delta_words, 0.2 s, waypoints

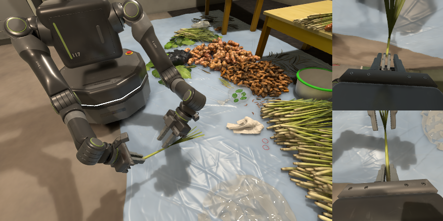R -156 587 351, 55 78 30, 47 0 -88, 12. L -63 547 400, -62 71 -33, 47 0 -88, 34. Camera 708, -6 68 73, 100 9 0

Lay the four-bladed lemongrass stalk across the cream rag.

R down 1 tipaway 0 close 2 L left 10 down 15 near 5 tipaway 0 close 3
